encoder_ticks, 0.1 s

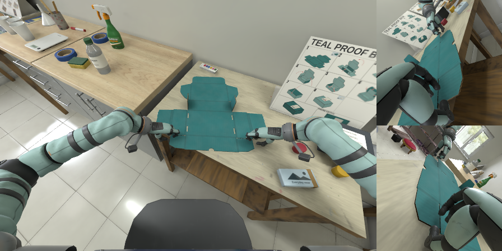R joints 8 62 -9 115 115 -67 -32, 395 -260 10, 8 21 -97, 36 91 22, 12, tips 14 22 91, 14 57 91, 5 37 62. L joints 39 52 -44 117 89 -56 -6, 411 72 11, 6 -22 -97, -25 94 -23, 12, tips 14 -22 91, 15 -57 92, 5 -37 62. Torso joints 230. Base. Head 0 48. Camera 142 -1 503, 56 0 -83, 0 -100 0
2136,2757,1942,3356,3356,1290,1684,12,14,22,91,14,57,91,5,37,62,2489,2635,1543,3382,3058,1414,1979,12,14,-22,91,15,-57,92,5,-37,62,230,0,0,2048,2049,2593

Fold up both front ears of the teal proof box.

2137,2756,1940,3354,3355,1290,1683,12,14,22,91,14,57,92,5,37,62,2486,2634,1543,3379,3060,1418,1972,13,14,-21,90,14,-56,92,5,-37,63,230,0,0,2048,2049,2593
